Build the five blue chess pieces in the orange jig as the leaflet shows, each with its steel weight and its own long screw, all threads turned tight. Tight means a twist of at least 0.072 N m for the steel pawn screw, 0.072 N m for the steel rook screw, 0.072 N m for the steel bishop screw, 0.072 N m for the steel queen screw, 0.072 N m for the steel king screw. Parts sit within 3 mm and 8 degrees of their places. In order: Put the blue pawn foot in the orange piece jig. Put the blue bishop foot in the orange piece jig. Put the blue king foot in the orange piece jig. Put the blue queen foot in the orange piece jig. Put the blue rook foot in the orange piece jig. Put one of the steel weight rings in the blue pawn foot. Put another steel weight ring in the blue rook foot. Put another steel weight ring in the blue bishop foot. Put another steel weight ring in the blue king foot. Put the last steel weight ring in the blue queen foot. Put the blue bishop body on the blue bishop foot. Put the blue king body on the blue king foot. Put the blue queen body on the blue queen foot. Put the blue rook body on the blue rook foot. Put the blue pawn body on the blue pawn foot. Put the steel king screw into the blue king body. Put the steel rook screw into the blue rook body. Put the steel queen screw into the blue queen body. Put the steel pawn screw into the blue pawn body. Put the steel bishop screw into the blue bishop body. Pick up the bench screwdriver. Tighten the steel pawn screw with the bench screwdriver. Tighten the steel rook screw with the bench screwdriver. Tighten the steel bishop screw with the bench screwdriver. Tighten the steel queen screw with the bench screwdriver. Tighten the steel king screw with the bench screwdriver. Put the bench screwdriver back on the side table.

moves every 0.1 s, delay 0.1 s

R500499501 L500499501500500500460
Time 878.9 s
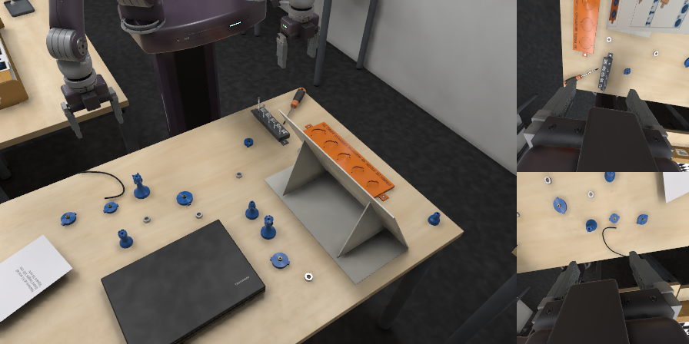C548 R397668441500600500415500448094e406557485 L528658501500600499415500447094e510546542

L497504501500501500460
L493512500500504500461
L486524499500507500500
L478535497500511500500
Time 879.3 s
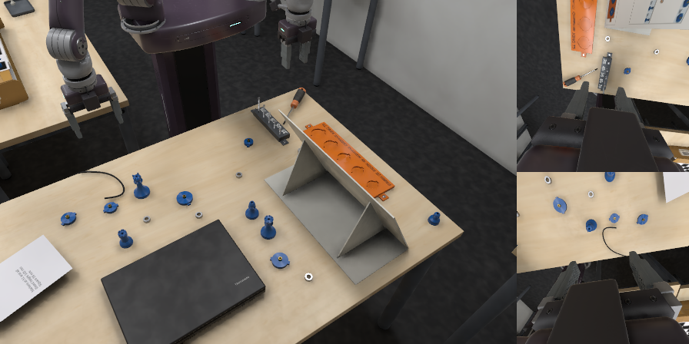C548 R397668441500600500415500448094e406557485 L525663500500600500412500452050e510549538

L473543496500513500500
L472545495499514500500
L472545496499514501500
L472545496499514501500
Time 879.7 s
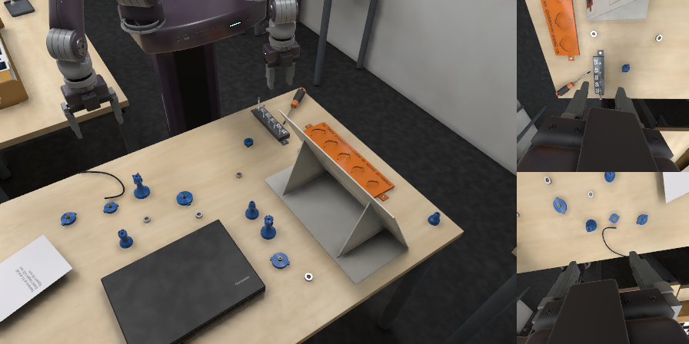C548 R397668441500600500415500448094e406557485 L514682498500600500405500470050e507560524

L472546496499514501500
L472545495499514500500
L472545495499515500500
L471546495499515500500
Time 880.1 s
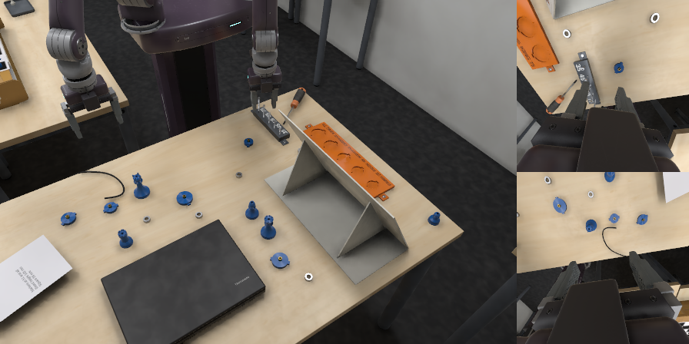C548 R397668441500600500415500448094e406557485 L502702496500600501401500490050e500576511

L474543495499513500500
L477540496499511500500
L483532497499508501500
L491522499499505501500
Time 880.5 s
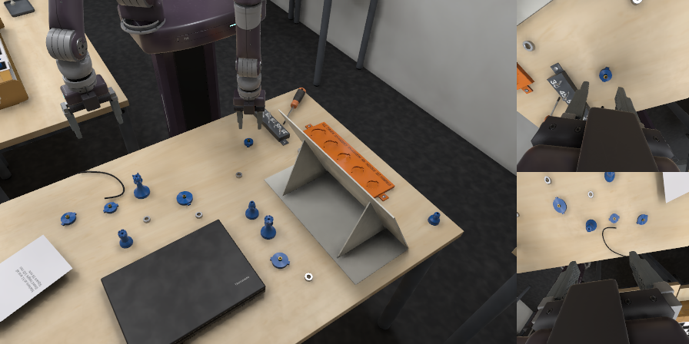C548 R397668441500600500415500448094e406557485 L492719494500600501400500506050e492592504

L497512501
hold
L501500501499500500500
hold
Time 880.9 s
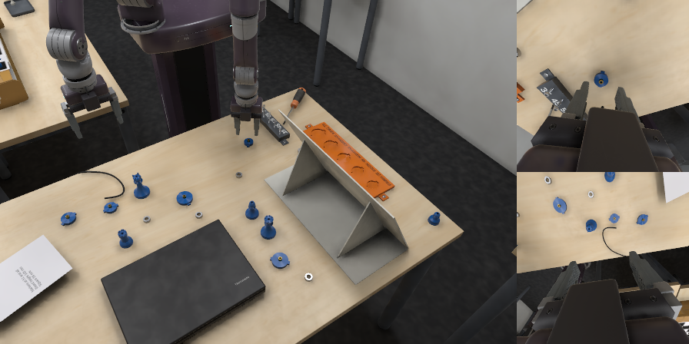C548 R397668441500600500415500448094e406557485 L492722494500600500400500508050e491595503

hold
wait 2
L500499502
hold
hold
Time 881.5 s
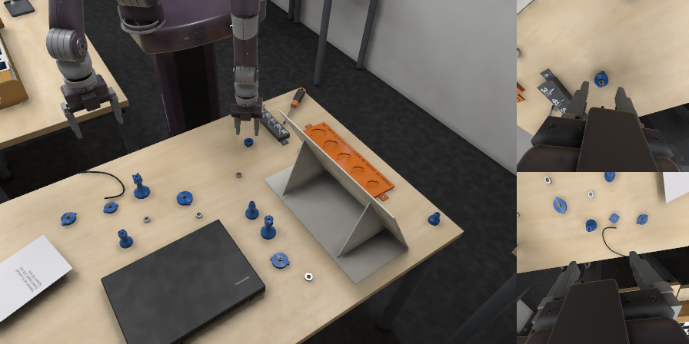C548 R397668441500600500415500448094e406557485 L492722494500600500400500508050e491595503

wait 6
R501498503
hold
hold
hold
L502506501
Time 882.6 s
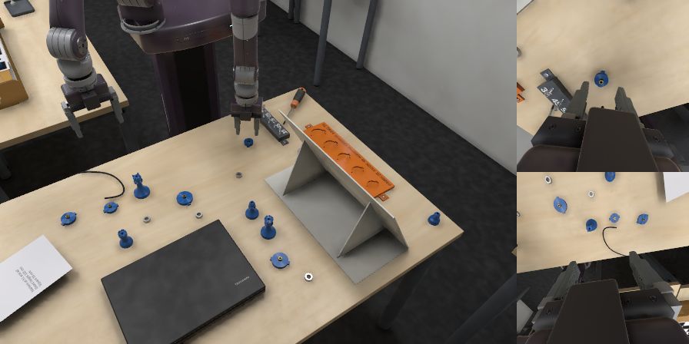C548 R397668442500600500415500448094e406557486 L492722494500600500400500508050e491595503

L503514500500501500500
L502519500
Re500500498 L501519500500501500500e501520501
Re500500498 L501517501e500518502
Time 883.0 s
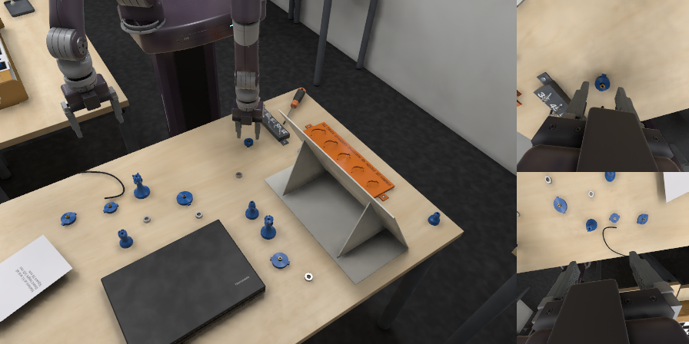C548 R398668442500600500415500448094e406557486 L492728494500600501400500509050e492602502

Re500500498 L501512501e500513502
L500506501
hold
hold
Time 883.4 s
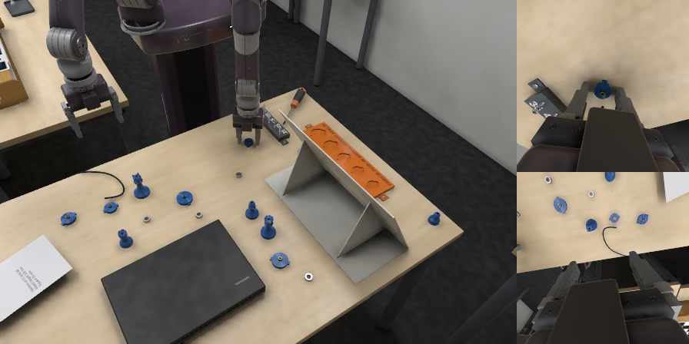C548 R397668442500600500415500448094e406557485 L493733494500600501400500509050e492606502

hold
L501499501499500500460
L501499501499500500460
L500499501500500500460
L500499501500500500490
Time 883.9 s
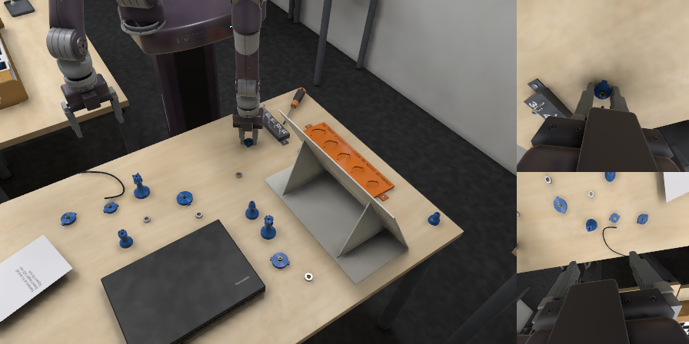C548 R397668442500600500415500448094e406557485 L493733494500600500400500509030e492605502

L500499501500500500490
L500499502500500500490
hold
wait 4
L501493501
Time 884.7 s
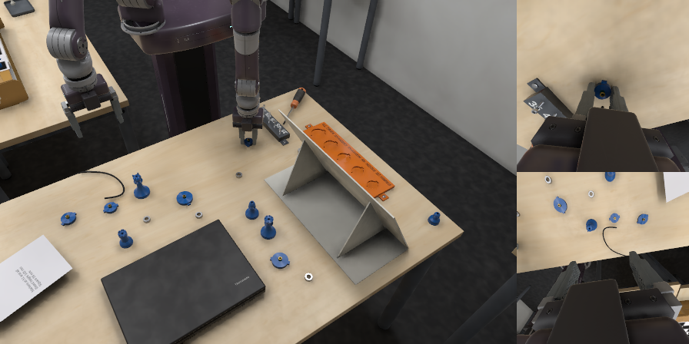C548 R397668442500600500415500448094e406557485 L493733494500600500400500509030e492605502

L501485501
L500475501
L500471501
L500476501
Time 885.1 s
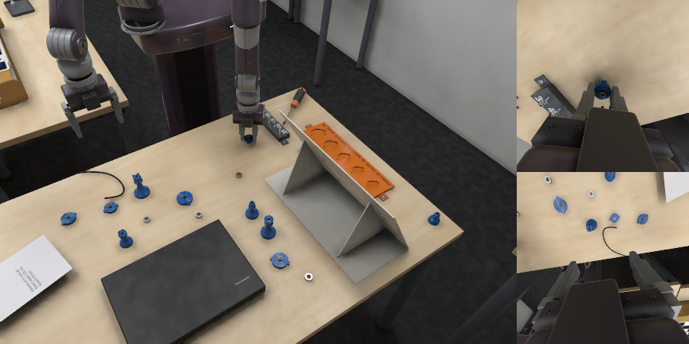C548 R397668442500600500415500448094e406557485 L493725494500600500400500509030e492597504

L500485502
L500492501
hold
hold
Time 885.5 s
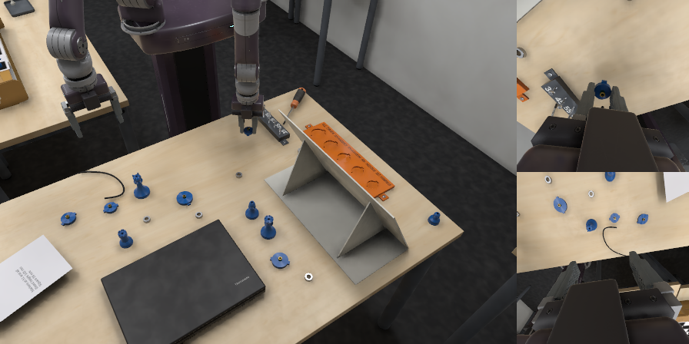C548 R397668442500600500415500448094e406557485 L493720494500600500400500509030e492593505

hold
B504500498
B514498491
B529496481
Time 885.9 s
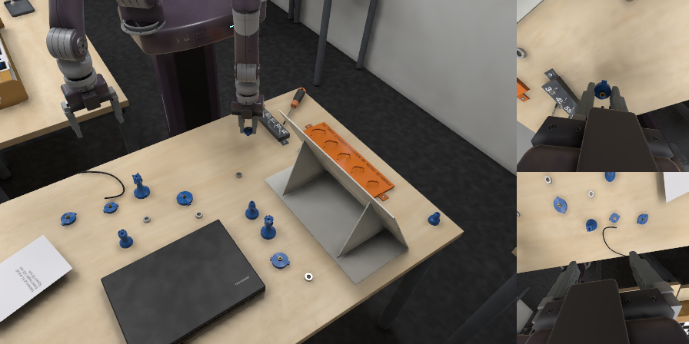C548 R397668442500600500414500448094e407557484 L493720493500600500400500510030e492593503

B542494472
B551493466
B555492463
B553493465
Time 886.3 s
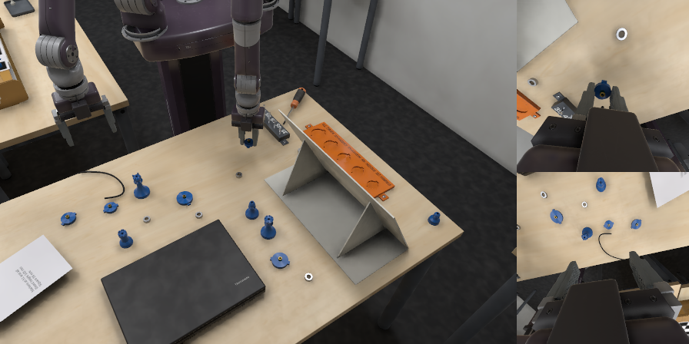C548 R394668429500600500410500456094e407557469 L493720472500600500402500518030e494593480

B547494470
B535495477
B520497487
hold
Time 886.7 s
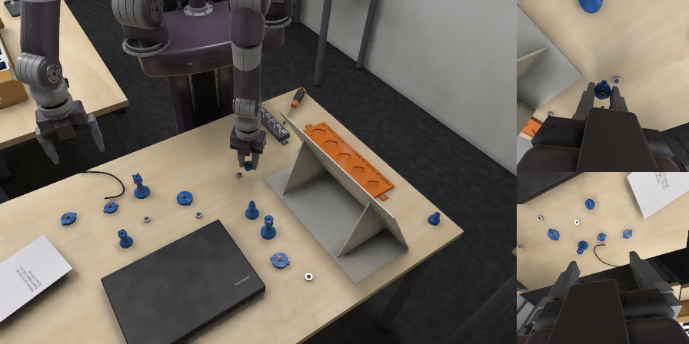C548 R390668416500600500407500463094e406557459 L493720452500600501403500526030e494593463

hold
hold
R501499500
hold
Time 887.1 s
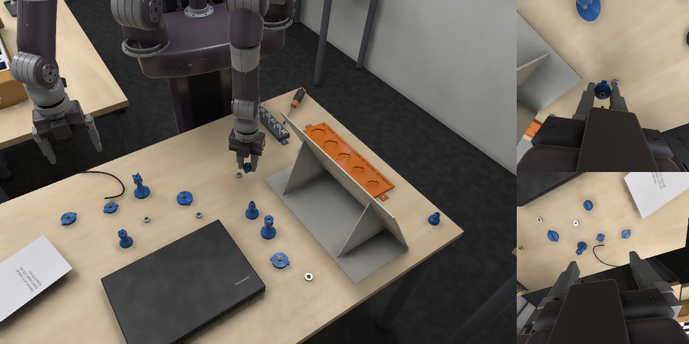C548 R390668418500600500407500463094e406557458 L492719452500600500403500526030e494593463

hold
hold
hold
hold
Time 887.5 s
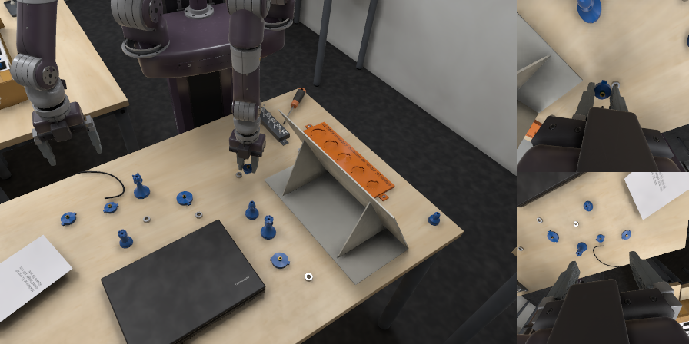C548 R390668417500600500407500463094e406557458 L492720452500600500403500526030e494593463

hold
hold
hold
hold
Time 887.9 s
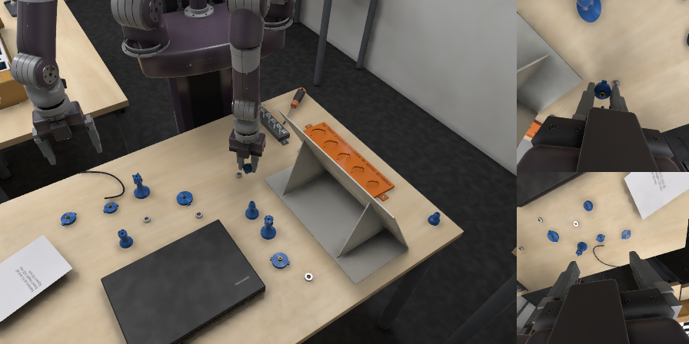C548 R390668417500600500407500463094e406557458 L492720452500600500403500526030e494593463

R497506501500504500464 L498492506500501500500
R492516501500509500500 L495483513500502500500
R484529500500516500500 L491472522500504500500
R479539500500521500500 L489463529500506500500
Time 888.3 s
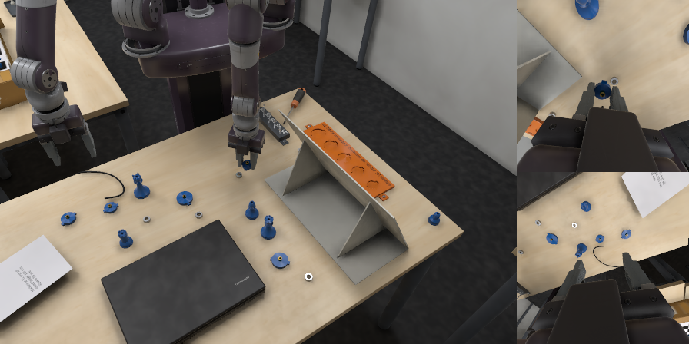C548 R388673417500600500404500471058e403561454 L491715455500600500404500528030e492586466

R476545500500524500500 L493456532500506500500
R475547500499525501500 L501454533501506500500
R476546500499525501500 L512456531501505500500
R476545500499525501500 L521459528501505500500
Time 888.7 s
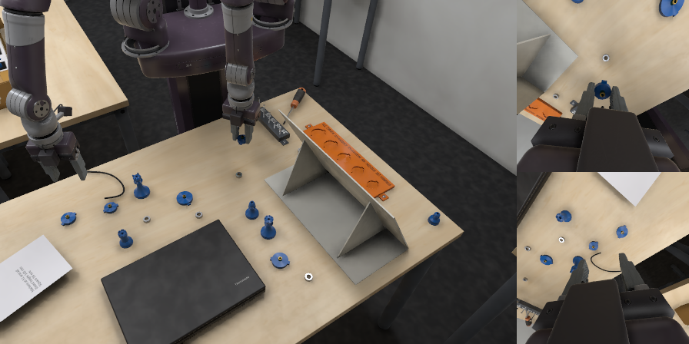C548 R377692416501600501400501506058e393576446 L489697467500600499407500536030e492568478

R476546499499525501500 L531465523501505500500
R476545499499525501500 L540472517501506500500
R478543500500523501500 L548480511501506500500
R481537500500518501500 L552487504501506500500
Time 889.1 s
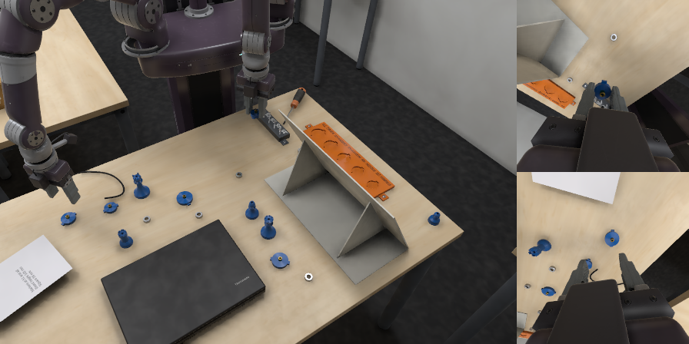C548 R367712416501600501409501541058e383594441 L503684476500600499410500544030e506556485

R488527500499511501500 L554494498501507500500
R495516500499505501500 L554499492501508500500
R499507500499502501500 L553506486501509500500
L551513481500509500500
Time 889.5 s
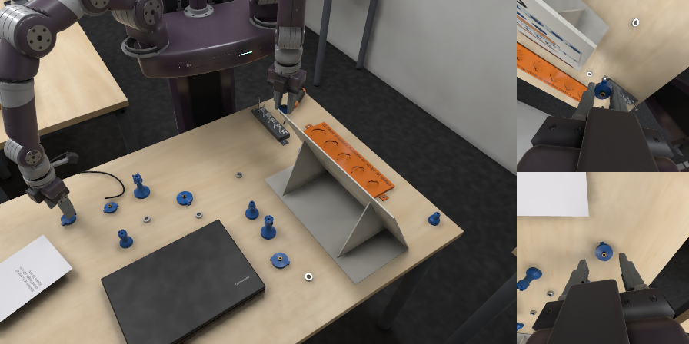C548 R363722415501600501415500553058e381602440 L525684476500600500415500553030e524558483

L549518478500509500500
L547522476499510500500
L546524477499510500500
L546526478499509500500
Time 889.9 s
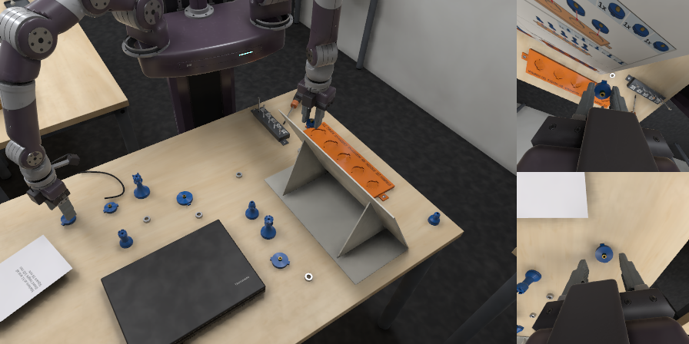C548 R363722415500600500416500554058e380602441 L544693467500600501423499564030e539568479

L545527479499509500500
L545528480499509499500
L545528480499510499500
L545528479500510499500
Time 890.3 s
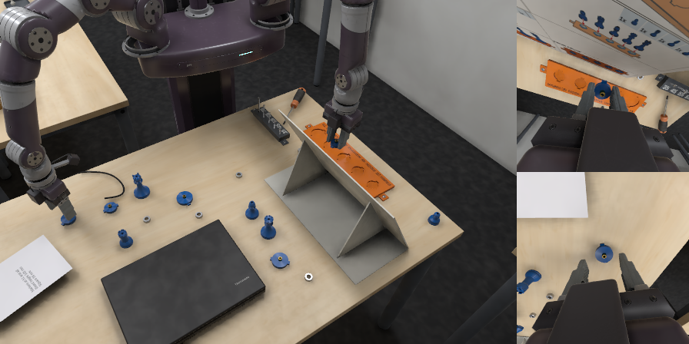C548 R363722415500600500416500554058e380602441 L562705459499600501432499574030e551582476

L545528479500509499500
L545528480499509499500
L541525482499509499500
L534522485499507499500
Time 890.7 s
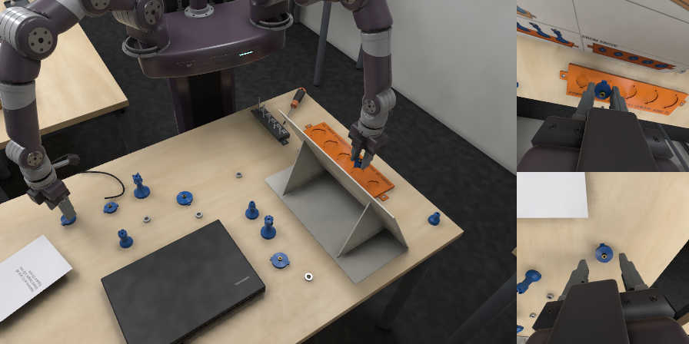C548 R363722415500600500416500554058e380602441 L580716450499600501443498582030e559599475

L523517491499504499500
L512513496499502499500
L504507499
hold
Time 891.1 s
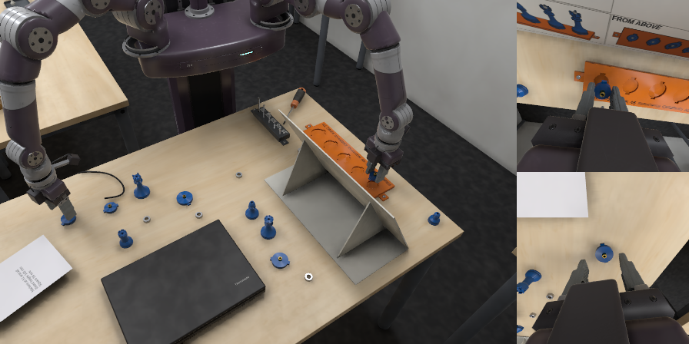C548 R363722415500600500416500554058e380602441 L588723446500600501448499585030e562608475

L500500501
hold
hold
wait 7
L501505501
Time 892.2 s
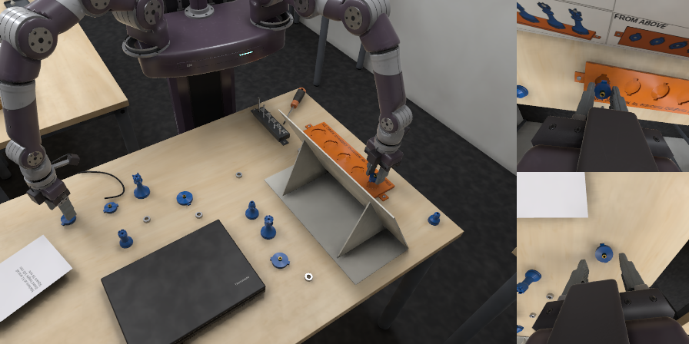C548 R363722415500600500416500554058e380602441 L588723446500600500448500585030e562608475

L501511501500501500500
L501514501
L500513501
L500510501
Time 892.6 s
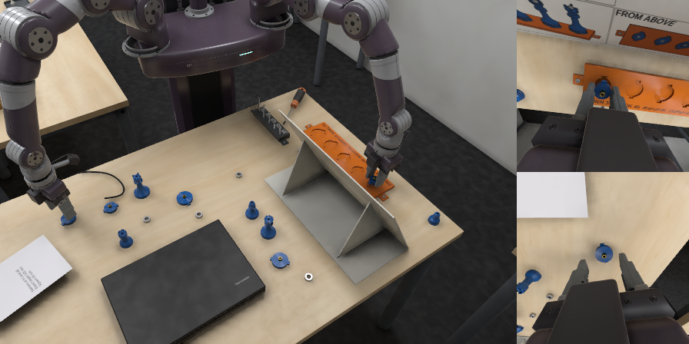C548 R363722415500600500416500554058e380602441 L588728446500600501449499586030e562613475

L500507501
hold
hold
hold
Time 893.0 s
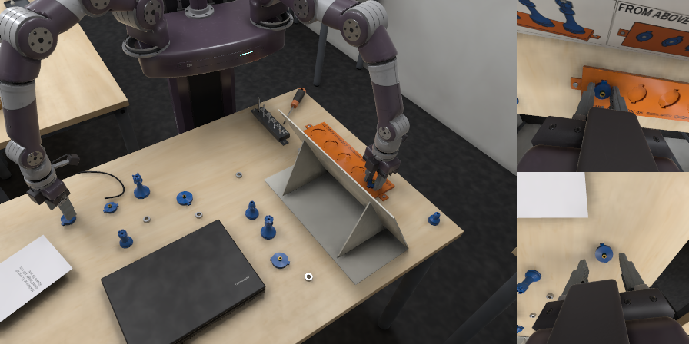C548 R363722415500600500416500554058e380602441 L588731446500600500449500586030e562615475

L500499501500501500510
hold
hold
hold
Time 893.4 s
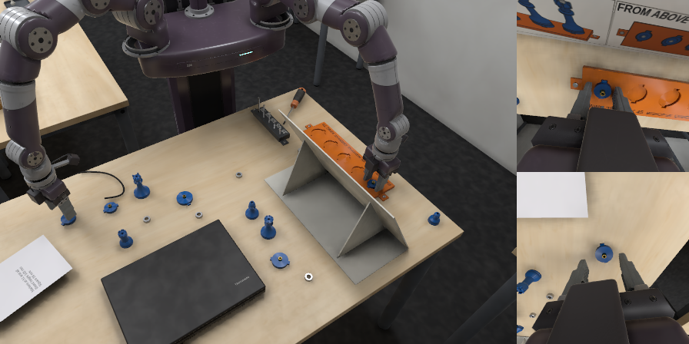C548 R363722415500600500416500554058e380602441 L588731446500600501449499586040e562615475

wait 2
R500496500 L499490501
R500494500 L495479501499501500500
R500497501 L483467500499503500500
R500502501 L471460500500505500526
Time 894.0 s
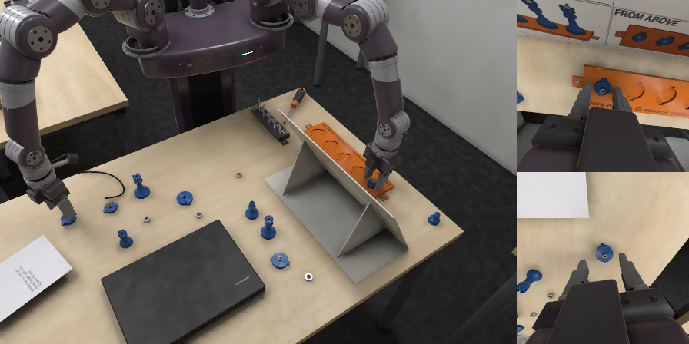C548 R363721415500600500416500554058e381602441 L587725446500600500450500587040e560606474

R499503501 L465455500501506500500
L462454500501507501500
L461454501501508501500
R501499501 L462455501500508501500
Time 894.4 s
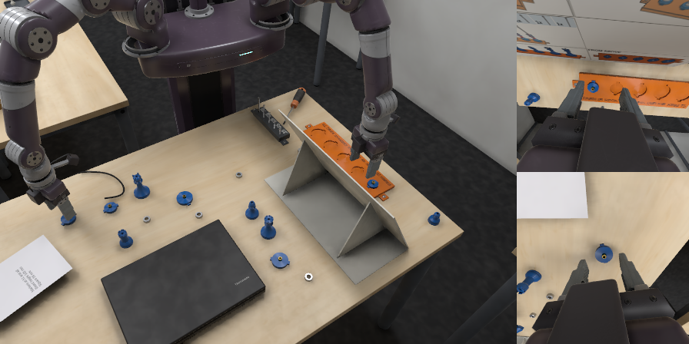C548 R362722415500600500416500554058e380602441 L572707445501600500458500591066e550586474

L462455501500507501500
L462455500501507501500
L462455500501507501500
L462455501501507501500
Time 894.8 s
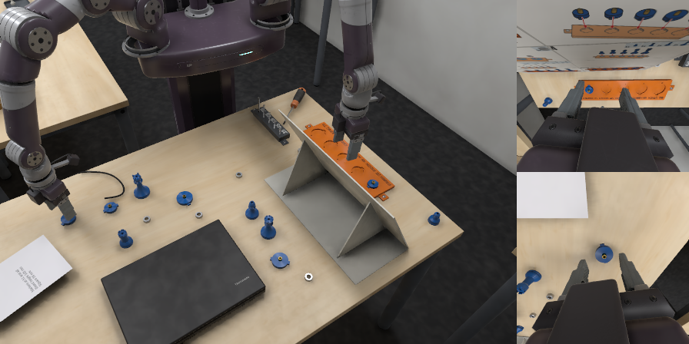C548 R363722415500600500416500554058e380602441 L556688445501600500468501595066e537568478

L462455501501507501500
L463455501501507501500
L463455500500507502500
L463456500500507502500
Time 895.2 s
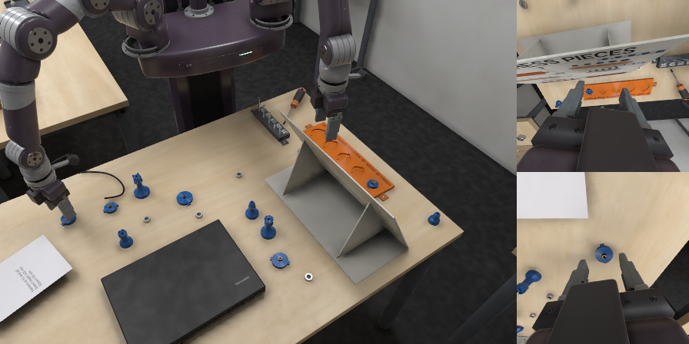C548 R362722415500600500416500554058e381602440 L540669445501600500478500598066e524555487

L462460500501508501500
L461467499501508501500
L459483498501508501500
L457501497500508501500
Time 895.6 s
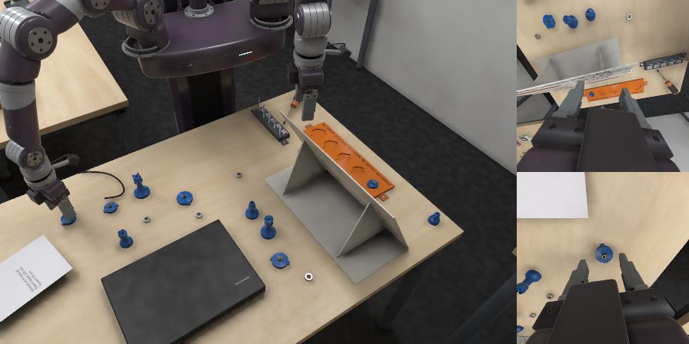C548 R362722415500600500416500554058e381602440 L524654444501600500489501599066e515548494

L457520496500509501500
L457532496500509501500
L457537496500508501500
L456538495500508501500
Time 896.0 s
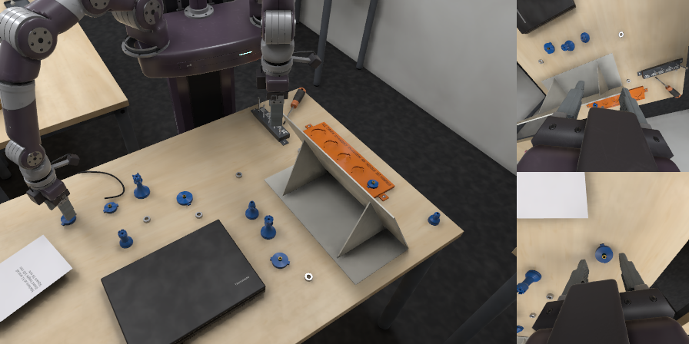C548 R363722415500600500416500554058e381602440 L506664442501600500501500600066e506554486

L457538495500508501500
L457539495499508501500
L457539495499508501500
L456539496499509501500
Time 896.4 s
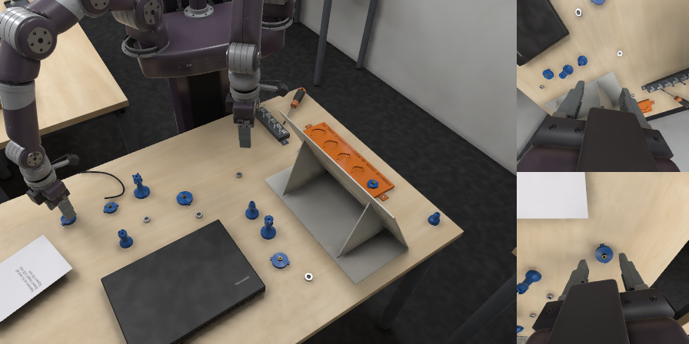C548 R362722415500600500416500554058e381602440 L488680439501600501513499599066e494566476

L457538495499509501500
L457539495499508501500
L457539495500508501500
L456539496500508501500
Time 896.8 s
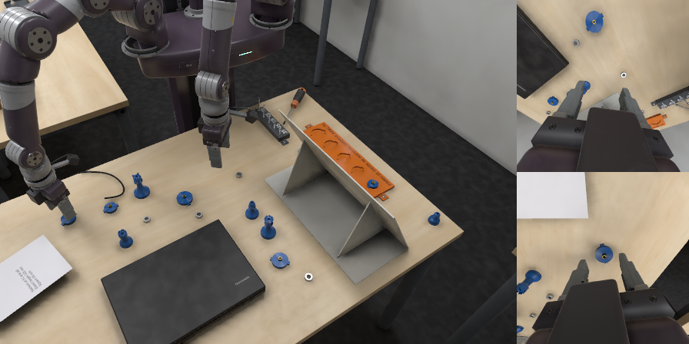C548 R362722415500600500416500554058e381602440 L470696437501600501525499597066e481581470

L457539495499508501500
L458538495499508502500
L460537496499508502500
L466533496499507501500
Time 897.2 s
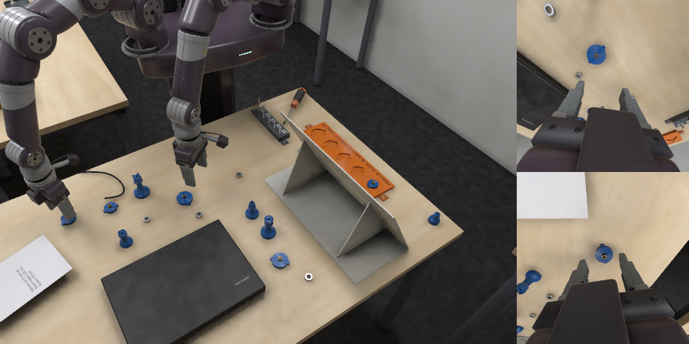C548 R362722415500600500416500554058e381602440 L452713435501600501536499593066e469599469

L478526498
L490518499499502501500
L497509500
hold
